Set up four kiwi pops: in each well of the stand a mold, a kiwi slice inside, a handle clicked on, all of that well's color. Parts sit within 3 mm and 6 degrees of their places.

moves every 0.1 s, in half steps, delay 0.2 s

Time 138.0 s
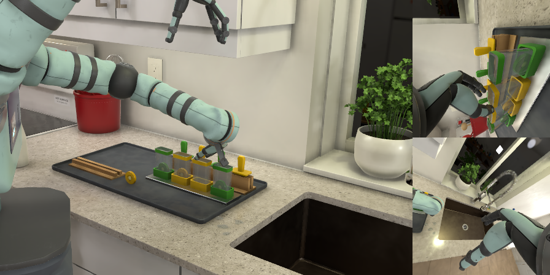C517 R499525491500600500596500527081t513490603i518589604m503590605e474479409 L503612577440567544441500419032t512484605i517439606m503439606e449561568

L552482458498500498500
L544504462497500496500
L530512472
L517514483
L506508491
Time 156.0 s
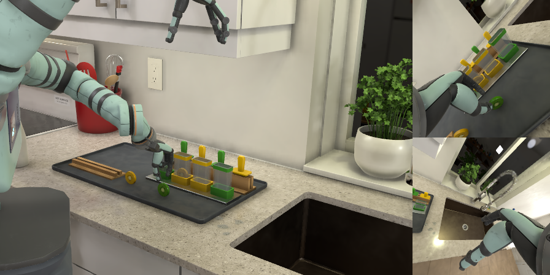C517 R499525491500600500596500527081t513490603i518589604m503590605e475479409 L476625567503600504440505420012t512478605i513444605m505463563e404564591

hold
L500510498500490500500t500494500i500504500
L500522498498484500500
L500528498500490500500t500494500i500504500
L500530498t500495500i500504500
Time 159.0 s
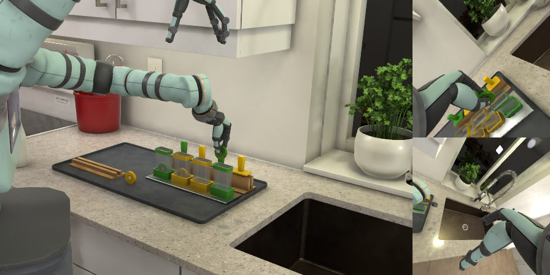C517 R499525491500600500596500527081t513490603i518589604m503590605e474479409 L515606567502600503442504419000t513468604i513451606m505463561e433562581

hold
hold
hold
L498502498
L497510496500502500500
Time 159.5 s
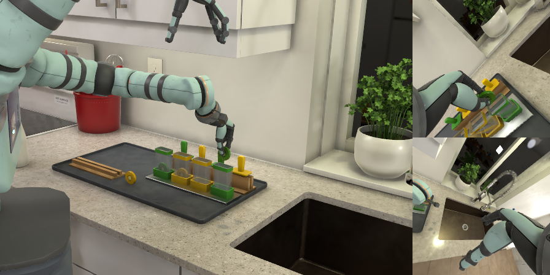C517 R499525491500600500596500527081t513490603i518589604m503590605e474479409 L516607567503600504441505419000t513468604i513451606m505463561e434563580

L497516496
L498520498
L498520498
L497514496
L499506496
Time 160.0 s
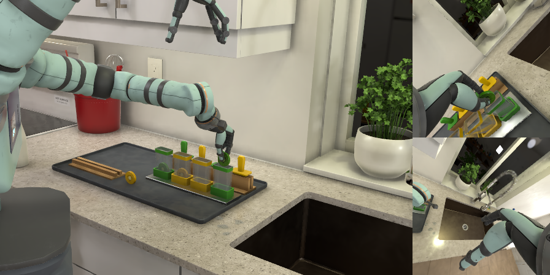C517 R499525491500600500596500527081t513490603i518589604m503590605e475479409 L516611567503600504441504420000t513468604i513451606m505463561e433565580

hold
hold
hold
hold
Lt500499500i500501500
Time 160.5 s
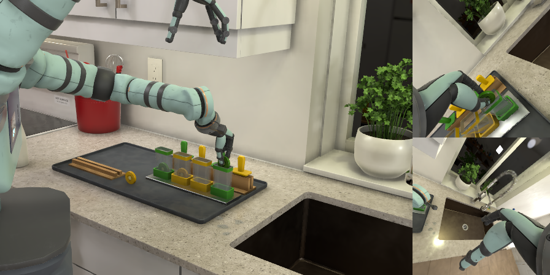C517 R499525491500600500596500527081t513490603i518589604m503590605e475479409 L516613567503600504441504420000t513468604i513451606m505463561e433566579

Lt500499500i500501500
Lt500501500i500499500
hold
hold
hold
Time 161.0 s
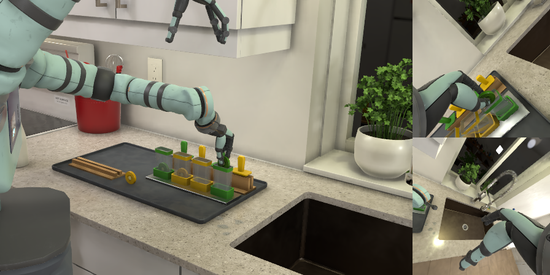C517 R499525491500600500596500527081t513490603i518589604m503590605e475479409 L516613567503600504441504420000t513469604i513450606m505463561e433566579

hold
hold
hold
hold
Lt500502500i500498500
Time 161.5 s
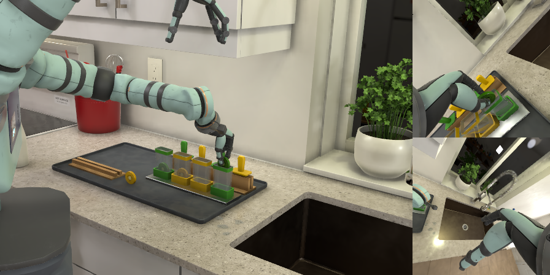C517 R499525491500600500596500527081t513490603i518589604m503590605e475479409 L516613567503600504441504420000t513469604i513450606m505463561e433566579

hold
Li500499500m500500501
Lt500501500
Lm500500501
Lm500500501
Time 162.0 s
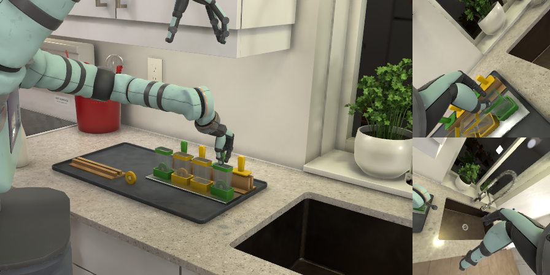C517 R499525491500600500596500527081t513490603i518589604m503590605e475479409 L516613567503600504441504420002t512471604i513449606m505463561e433566579

hold
hold
Lt500504500i499497500
Lt500507500i499495500
hold
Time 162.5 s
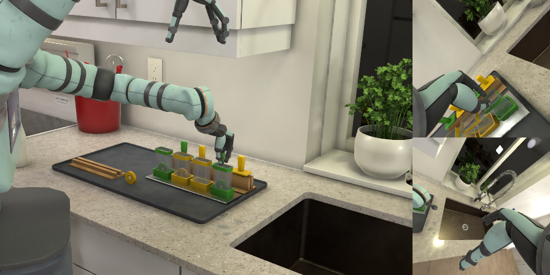C517 R499525491500600500596500527081t513490603i518589604m503590605e475479409 L516613567503600504441504420003t512471604i513449606m505463562e433566579

hold
hold
hold
L497496496
L497494496
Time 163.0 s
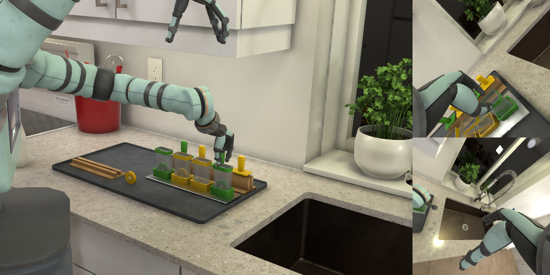C517 R499525491500600500596500527081t513490603i518589604m503590605e475479409 L516613567503600504441504420012t512478604i512444606m505463562e433566579

L496490499
L490480500
L476474504
L451478513
L430488518
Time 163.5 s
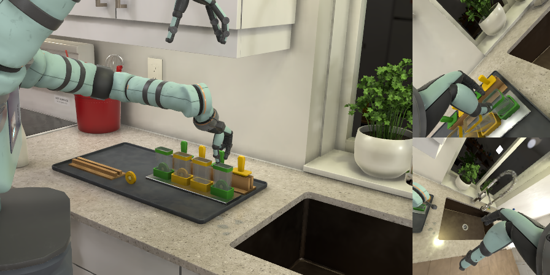C517 R499525491500600500596500527081t513490603i518589604m503590605e475479409 L515611567503600503441505420012t512478604i512444606m505463562e433565580

L411498524e428476539
L399508528
L395514529
L397518528
L399520526498502502500
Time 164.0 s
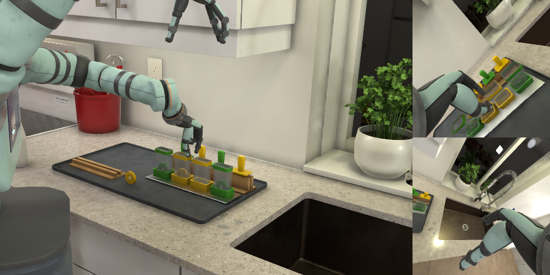C517 R499525491500600500596500527081t513490603i518589604m503590605e475479409 L493610574504600504441505420012t512478604i512444606m505463562e415560590

L399524526
L399526528
L403528527
L418528521
L436524515
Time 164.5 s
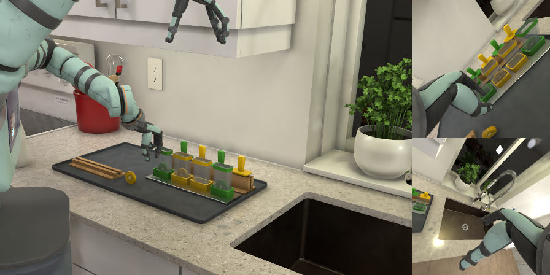C517 R499525491500600500596500527081t513490603i518589604m503590605e475479409 L465618583503600503440504420012t512478604i512444606m505463562e390548595

L457520512
L475516506
L488510500
L496502499502502500500
hold
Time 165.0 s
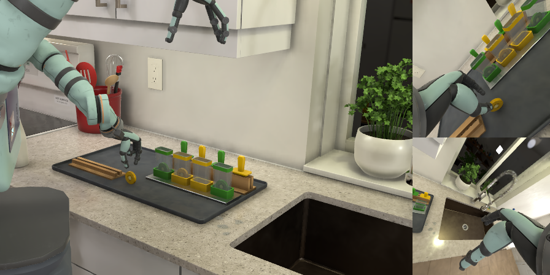C517 R499525491500600500596500527081t513490603i518589604m503590605e475479409 L452625586503600503440504420012t512478604i512444606m505463562e380541594

L497496496500500500500
hold
L500498498
hold
hold
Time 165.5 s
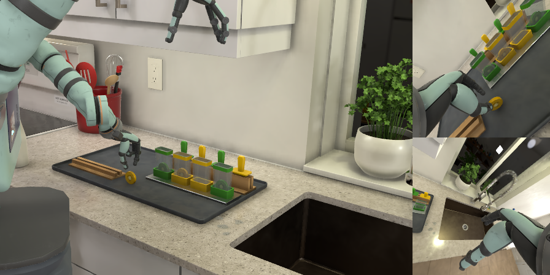C517 R499525491500600500596500527081t513490603i518589604m503590605e475479409 L451625586503600503439504421012t512478604i512444606m505463562e380541594

L498508498500492500500t501496500i501505500
L496522499500484500500t501495500i501506500
L496528499502488500500t500495500i500507500
L498528498t500496500i500506500
L500522498t500496500
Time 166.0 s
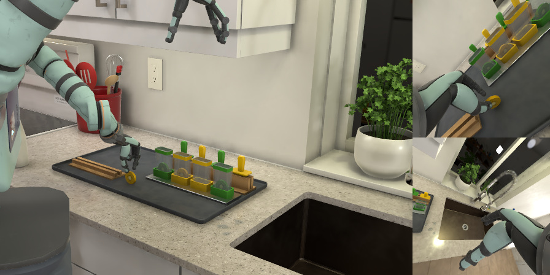C517 R499525491500600500596500527081t513490603i518589604m503590605e475479409 L451629587502600504445504416005t513474604i513449606m505463562e381547594

L499512496t500496500
L498504498t500499500i500502499
Li501504499
L499498496m500500499
L499498496i500502500
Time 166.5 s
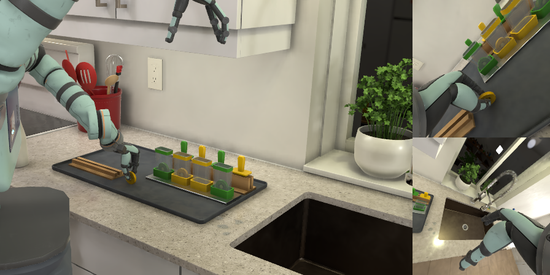C517 R499525491500600500596500527081t513490603i518589604m503590605e475479409 L451633587503600504446505416000t513471605i514454606m505463562e381550594

hold
Lm500500499
hold
hold
L498482498
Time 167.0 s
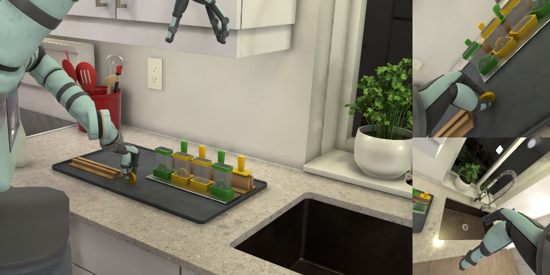C517 R499525491500600500596500527081t513490603i518589604m503590605e475479409 L451634587503600504446505416000t513471605i514454606m505463561e381550594

L500466498
L506450497
L515438493
L541436491500502500500e523474504
L565440487e539502503
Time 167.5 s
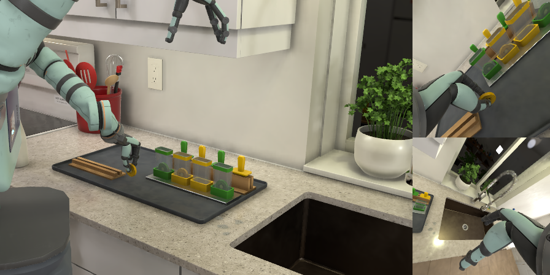C517 R499525491500600500596500527081t513490603i518589604m503590605e475479409 L453624586503600504446505416000t513472605i514454606m505463561e381543594

L578446484500502500500
L584454483500504500500
L586462483
L588464482500502498500
L590470480500504498500
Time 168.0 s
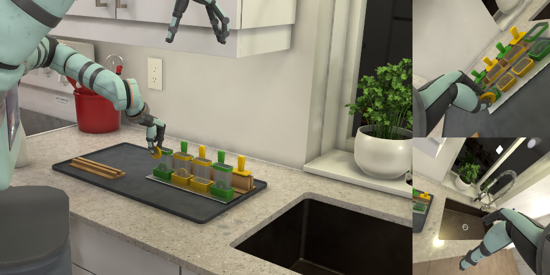C517 R499525491500600500596500527081t513490603i518589604m503590605e475479409 L475611583502600504444504418000t513472605i514454606m505463561e395549595

L588476480
L578484482502504500500
L565490487
L545498490
L529502493
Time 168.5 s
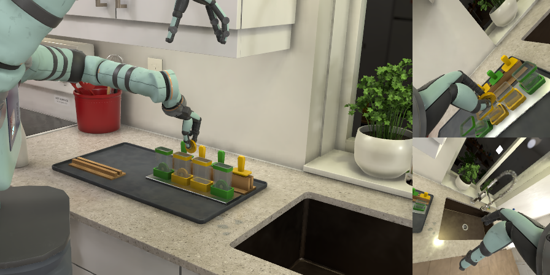C517 R499525491500600500596500527081t513490603i518589604m503590605e475479409 L498606579502600504441504419000t513472605i514454606m505463561e415558590

L515500495
L504500497
L499498496500502498500
hold
hold
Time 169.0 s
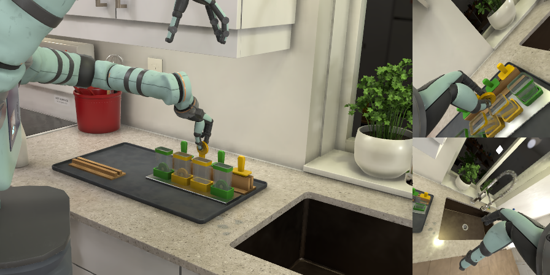C517 R499525491500600500596500527081t513490603i518589604m503590605e475479409 L502607578502600504441504419000t513472605i514454606m505463561e419559589

L500502498
L500510498
L499516496
L497520496
L498518498
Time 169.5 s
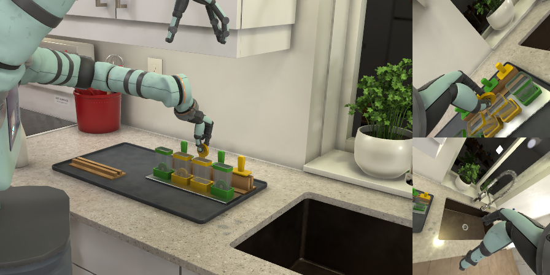C517 R499525491500600500596500527081t513490603i518589604m503590605e475479409 L503609578503600503440504420000t513472605i514454606m505463561e419560588

L500512498
L497506496
L497502496
hold
hold
